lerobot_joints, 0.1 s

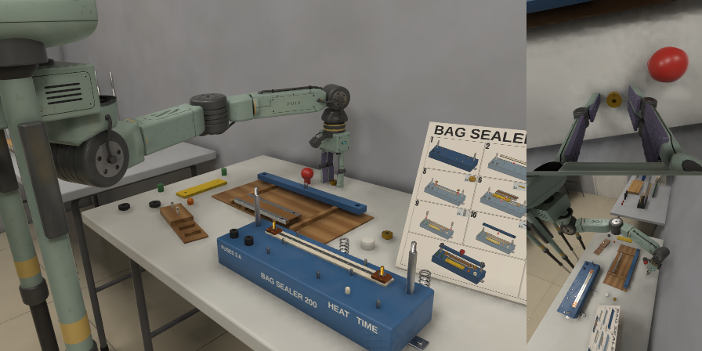R joints -20 92 91 49 -92 -91 -18, 908 -58 20, 0 0 -100, 19 98 0, 45. Torso joints 604. Base. Camera -53 -796 462, 64 70 -33, 73 -68 -4
{"j1.pos": -19.5, "j2.pos": 92.4, "j3.pos": 90.6, "j4.pos": 48.7, "j5.pos": -92.2, "j6.pos": -91.1, "j7.pos": -18.2, "grip.pos": 38, "t1.pos": 604.0, "forward.pos": 0.0, "left.pos": 0.0, "turn_left.pos": 0.0}

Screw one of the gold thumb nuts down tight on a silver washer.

{"j1.pos": -19.5, "j2.pos": 92.4, "j3.pos": 90.6, "j4.pos": 48.6, "j5.pos": -92.2, "j6.pos": -91.1, "j7.pos": -18.2, "grip.pos": 14, "t1.pos": 604.0, "forward.pos": -0.2, "left.pos": 0.0, "turn_left.pos": 0.0}
